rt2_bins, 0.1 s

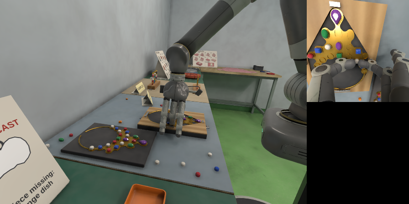R 481 156 827, -3 8 -100, -35 93 8, 6, tips 0 -19 157, 30 101 174, 0 11 160, -30 100 174. Base. Camera 217 746 1134, 50 -80 -33, -84 -54 5

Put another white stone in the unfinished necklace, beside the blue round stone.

0 128 128 128 128 128 128 246 128 126 128 128 129 127 128 130 128 128 128 128 128 128 128
